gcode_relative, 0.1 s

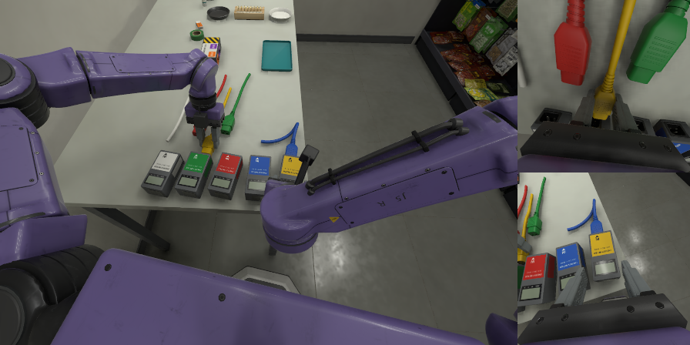R 361 -6 90, 66 0 -75, 1 -100 0, 63. L 491 252 19, -26 -2 -96, 7 -100 0, 33. Camera 116 15 540, 50 11 -86, 22 -98 0

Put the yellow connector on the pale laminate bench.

T2 G91 G1 X0.0 Y0.0 Z0.0 A0.0 B0.0 C0.0 S55.7
